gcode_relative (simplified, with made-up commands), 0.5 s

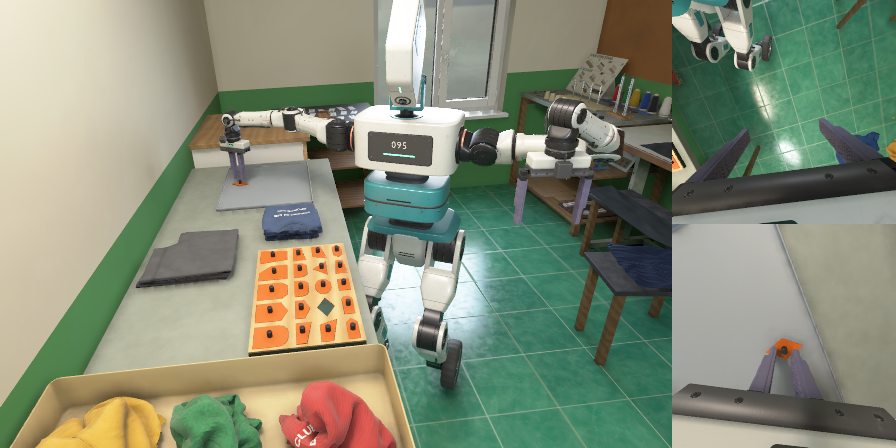R -103 -807 824, 0 0 -100, -4 -100 0, 27. L 320 430 1015, 0 0 -100, -35 94 0, 128. Base. Camera 1416 368 1529, -80 -38 -46, -40 91 -4

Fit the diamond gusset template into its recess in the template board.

T1 G91 G1 X0.4 Y0.3 Z-18.4 A0.0 B0.0 C0.0 S6.6
